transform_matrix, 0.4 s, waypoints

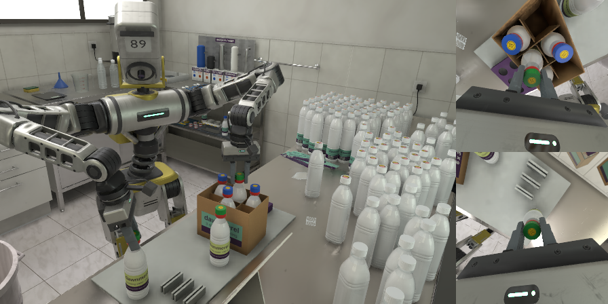R 478 -243 174, 12 22 -97, 87 -50 0, 30. L 412 136 199, 0 0 -100, -50 -87 0, 30. Base. Camera 1136 -494 687, -72 58 -38, 62 79 3
right matrix: 0.483 0.867 0.124 0.478 0.838 -0.498 0.222 -0.243 0.255 -0.003 -0.967 0.174; gripper: 0.030
left matrix: 0.868 -0.496 0.002 0.412 -0.496 -0.868 0.001 0.136 0.001 -0.002 -1.000 0.199; gripper: 0.030
base: 0.000 0.000 0.000

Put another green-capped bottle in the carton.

right matrix: 0.482 0.867 0.125 0.478 0.838 -0.498 0.222 -0.243 0.255 -0.002 -0.967 0.175; gripper: 0.000
left matrix: 0.868 -0.497 0.002 0.412 -0.497 -0.868 0.001 0.136 0.002 -0.002 -1.000 0.176; gripper: 0.000
